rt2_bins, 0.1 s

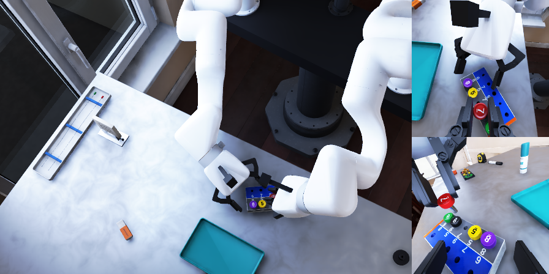R 727 159 41, 13 91 -38, 93 -25 -26, 89. L 707 229 117, 7 -59 -81, -98 -17 3, 21. Camera 999 417 1307, -25 -34 -91, -58 80 -14

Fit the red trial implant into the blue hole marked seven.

0 129 135 128 128 128 127 0 128 131 128 120 129 128 255
